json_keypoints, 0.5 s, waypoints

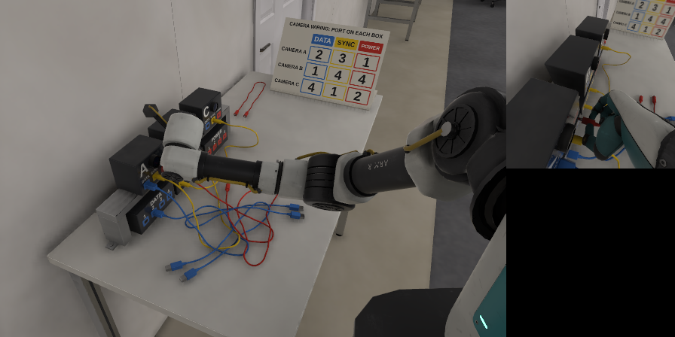R 474 -621 118, 49 -2 -87, -46 -85 -24, 2, tips 18 34 106, 18 56 109, 7 45 63, -10 43 56, -22 42 51. Base. Camera 294 130 722, -2 -79 -62, -100 3 1
{"arm": {"points": [415.3, -618.6, 222.6, 479.0, -612.2, 120.5, 469.0, -630.7, 115.4], "thumb": [17.6, 34.1, 106.2], "index": [18.4, 56.4, 108.6], "middle": [6.5, 45.2, 62.9], "ring": [-9.8, 42.9, 55.9], "little": [-21.9, 41.9, 51.2]}, "base": [0.0, 0.0, 0.000]}

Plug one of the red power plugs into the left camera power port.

{"arm": {"points": [422.7, -622.9, 223.5, 486.2, -617.5, 121.3, 477.0, -634.6, 116.6], "thumb": [18.5, 39.3, 104.0], "index": [19.4, 50.3, 105.3], "ring": [-9.9, 43.1, 55.6], "little": [-21.5, 41.7, 51.4]}}
